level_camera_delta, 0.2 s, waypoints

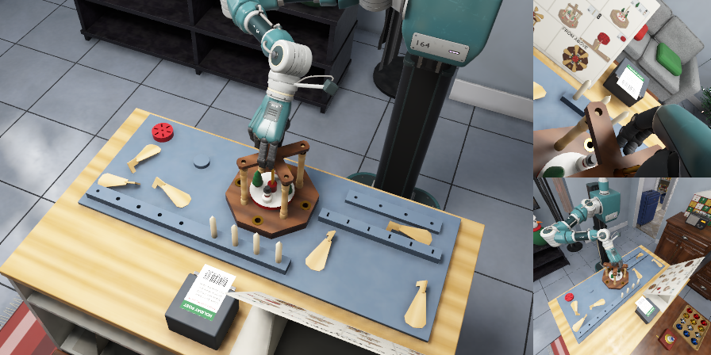R 24 954 846, -4 100 1, -39 0 -92, 47, tips 15 13 125, 23 76 125, 7 75 126, -10 43 56, -22 42 51. Base. Camera 1948, 1 78 63, 100 -1 0

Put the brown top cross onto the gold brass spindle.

R500506500500500500485t502521497i500490498m499490498r500499500l500500500 B500500500
